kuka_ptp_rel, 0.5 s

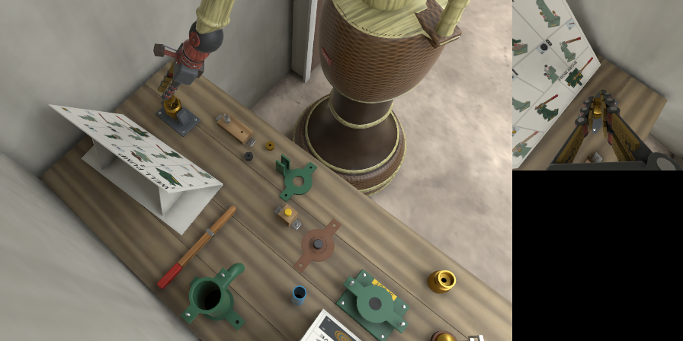R joints -1 23 37 92 -107 15 -51, 708 -53 948, 51 -23 -83, -41 -91 0, 10. Torso joints 319. Camera 709 712 1975, -12 -38 -92, -91 42 -6

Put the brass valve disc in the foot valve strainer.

PTP_REL {A1 0.05, A2 0.20, A3 1.43, A4 -1.29, A5 -1.29, A6 0.09, A7 1.29}
GRIP(0.5)
